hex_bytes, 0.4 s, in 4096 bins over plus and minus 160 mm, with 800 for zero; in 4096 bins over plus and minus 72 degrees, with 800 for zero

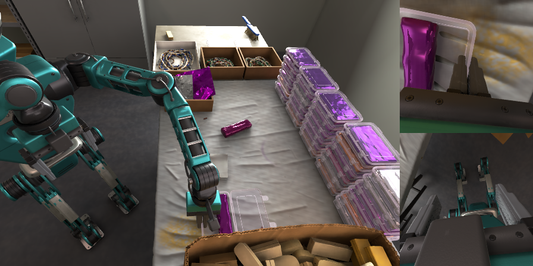R -279 424 263, 0 100 0, -64 0 -77, 94. L 41 673 198, 2 97 -24, -100 1 -8, 7. Camera 698, 4 77 64, 100 -5 0

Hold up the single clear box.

82B7848208717FE8010838437F76EF8028027E8F4F
